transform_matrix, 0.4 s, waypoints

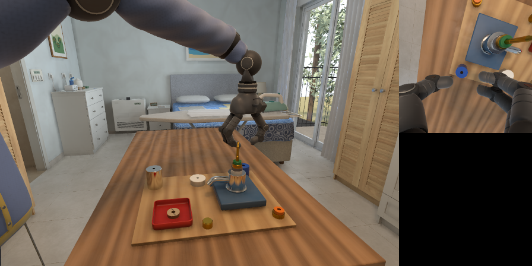R 884 191 956, 0 0 -100, -95 -31 0, 48, tips 0 -36 159, 15 35 160, -15 34 160. Base. Camera 699 -468 1197, 5 96 -28, 100 -5 -1
matrix: 0.309 -0.951 -0.003 0.884 -0.951 -0.309 -0.004 0.191 0.003 0.004 -1.000 0.956; gripper: 0.048; thumb: 0.000 -0.036 0.159; index: 0.015 0.035 0.160; middle: -0.015 0.034 0.160
base: 0.000 0.000 0.000

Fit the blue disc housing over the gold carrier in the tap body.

matrix: 0.067 -0.998 -0.001 0.892 -0.998 -0.067 0.000 0.210 0.000 0.001 -1.000 0.884; index: 0.015 0.034 0.160
